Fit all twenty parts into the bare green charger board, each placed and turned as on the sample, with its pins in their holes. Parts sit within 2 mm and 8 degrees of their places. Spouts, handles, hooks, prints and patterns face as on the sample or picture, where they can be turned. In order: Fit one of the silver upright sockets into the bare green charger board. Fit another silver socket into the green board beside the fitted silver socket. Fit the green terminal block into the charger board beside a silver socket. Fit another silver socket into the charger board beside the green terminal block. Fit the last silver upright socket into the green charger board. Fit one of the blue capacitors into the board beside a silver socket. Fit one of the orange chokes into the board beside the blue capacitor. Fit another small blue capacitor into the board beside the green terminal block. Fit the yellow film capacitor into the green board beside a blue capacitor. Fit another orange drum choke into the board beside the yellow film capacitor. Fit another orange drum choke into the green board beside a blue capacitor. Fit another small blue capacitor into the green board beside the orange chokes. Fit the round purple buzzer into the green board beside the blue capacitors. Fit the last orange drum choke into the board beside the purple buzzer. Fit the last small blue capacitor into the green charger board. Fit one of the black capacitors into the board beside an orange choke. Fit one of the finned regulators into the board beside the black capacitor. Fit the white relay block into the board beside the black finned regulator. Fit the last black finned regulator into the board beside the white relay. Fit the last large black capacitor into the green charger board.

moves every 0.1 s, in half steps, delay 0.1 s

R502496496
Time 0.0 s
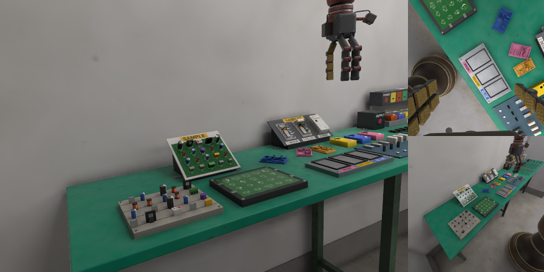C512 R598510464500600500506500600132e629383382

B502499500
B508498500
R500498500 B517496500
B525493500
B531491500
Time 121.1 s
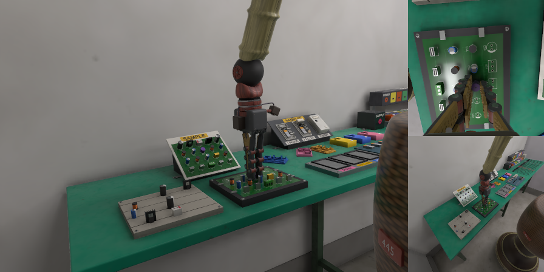C512 R528568444500600500458500591014e559407403

hold
hold
hold
R502484496
R502470496
R497452496
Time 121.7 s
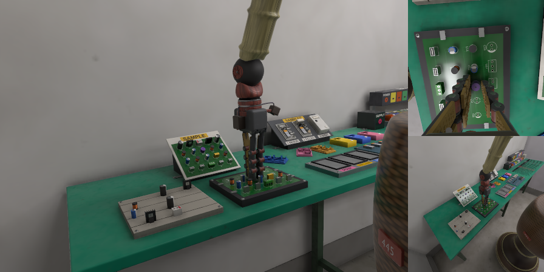C512 R528567444500600500458500591020e560407403

R488444492
R461452481
R431472468
R408486459
R401494456500498500500
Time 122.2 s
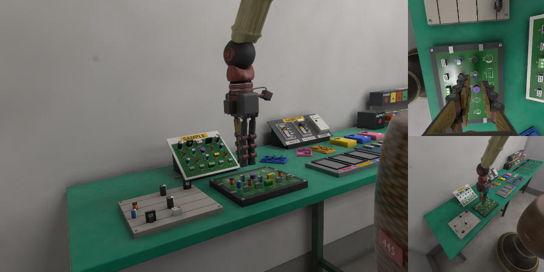C512 R520556440500600500458500591020e559401396

R400496453
R400496455
R400496453
R400496453499498502500
R399496452
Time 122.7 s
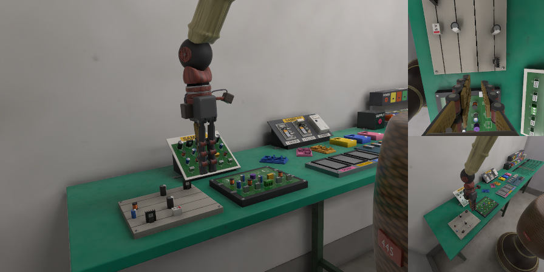C512 R492556428501600501458500591020e544405388

R399498452
R400500455
R401502456499498502500
R409512458
R422522464
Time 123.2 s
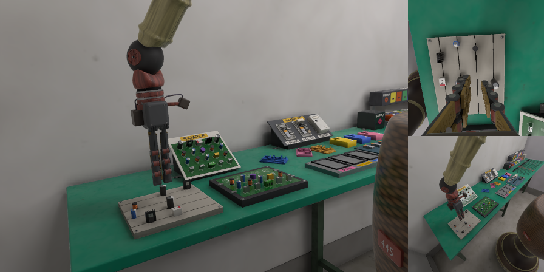C512 R465556416501600500456500590020e530413381

R448532474
R473532487
R492524494
R501512498
R503504499
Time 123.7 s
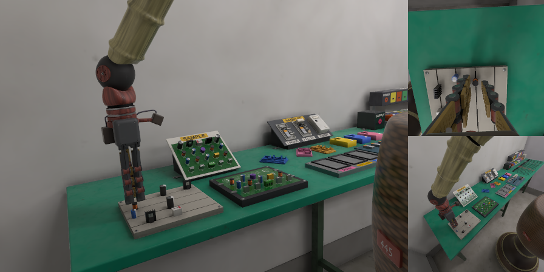C512 R451564410501600500456500590020e521423379

R503500499
hold
hold
R502504496500492500500
R502512496500486500500
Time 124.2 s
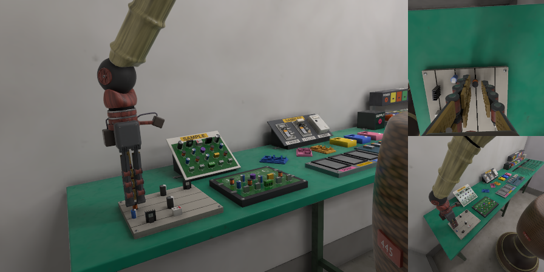C512 R451566410501600500456500590020e521423380

R504516497500488500500
R503512499499492502500
R501504498
hold
hold
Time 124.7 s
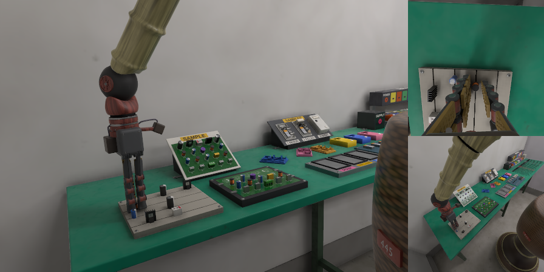C512 R451569410500600499448501586020e520426380

R503496499502500501488
hold
R501498498
hold
hold
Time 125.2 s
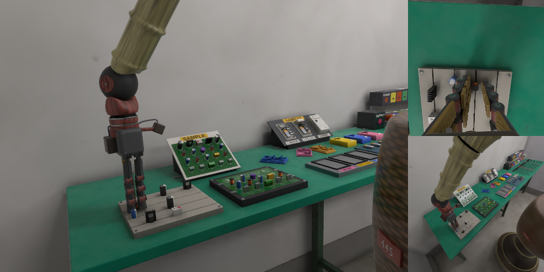C512 R451570410500600500448500586020e520426380

hold
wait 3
R503496499500500500497
hold
hold
hold
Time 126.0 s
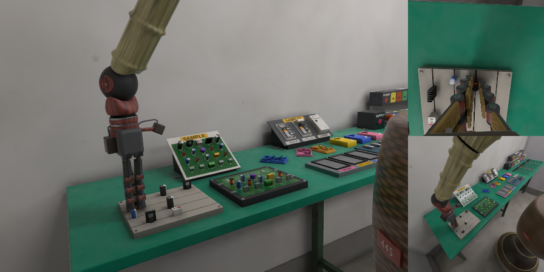C512 R452570410500600500448500586009e520426380

hold
hold
R502482496
R504468497
R514454503
